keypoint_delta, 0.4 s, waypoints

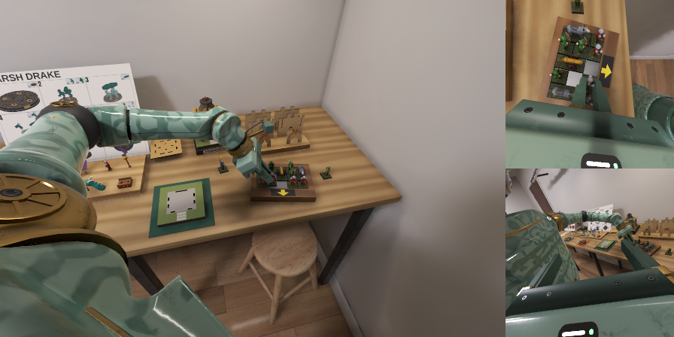R 291 185 47, -86 7 51, 51 12 85, 110. L 46 475 460, 57 82 0, -2 0 -100, 13. Base. Head 41 44. Camera 1382, 0 69 72, 100 0 0

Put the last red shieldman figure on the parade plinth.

R500500500500500500500500500 L500507499501500504501500495 B500500500
